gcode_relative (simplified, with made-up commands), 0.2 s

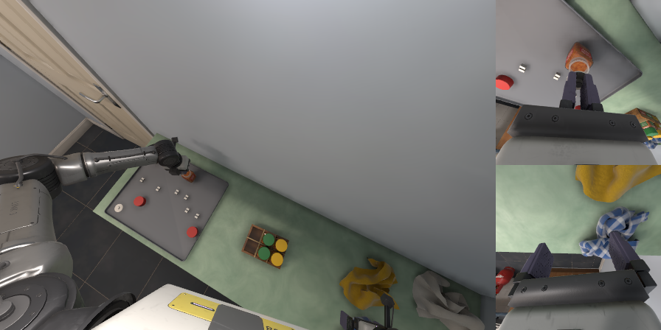R 50 -400 169, 0 0 -100, 0 -100 0, 94. L 403 369 127, 0 0 -100, 21 -98 0, 12. Base. Head 15 69. Camera 214 14 885, 35 9 -93, 26 -97 0

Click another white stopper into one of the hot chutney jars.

T2 G91 G1 X-0.7 Y-0.9 Z-10.6 A0.0 B0.0 C0.0 S0.1
